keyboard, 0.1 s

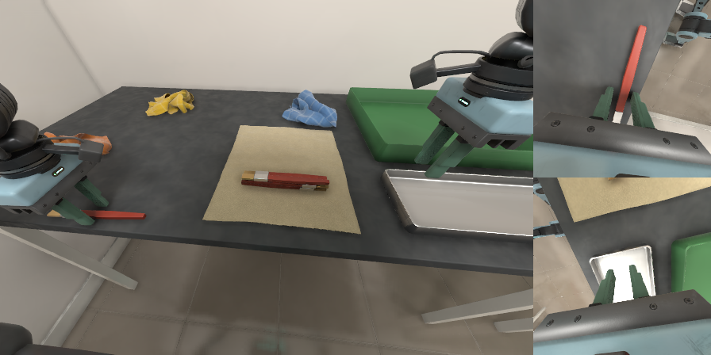R 283 204 231, 0 100 0, 10 0 100, 26. L -341 294 196, 0 100 0, -4 0 -100, 32. Base. Head 6 46. Camera 311, 0 72 70, 100 0 0

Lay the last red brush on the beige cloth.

L> x19
